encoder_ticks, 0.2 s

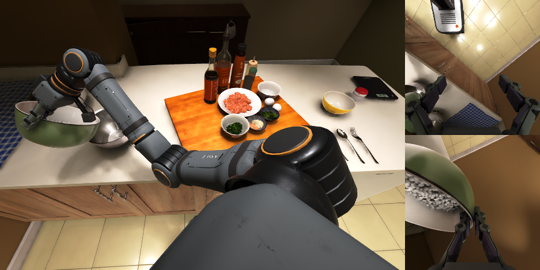R joints 44 -12 86 38 -94 -6, 643 32 305, 35 77 -54, -58 63 52, 6. L joints 3 142 113 141 -75 15, 403 339 379, 0 0 -100, 0 100 0, 106. Torso joints 812. Camera 107 -53 639, 41 -45 -79, -74 -67 0
2546,1911,3031,2486,979,1983,6,2086,3666,3339,3648,1197,2215,106,812

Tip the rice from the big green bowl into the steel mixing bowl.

2537,1951,3031,2572,1019,2012,0,2090,3664,3342,3646,1196,2217,106,812
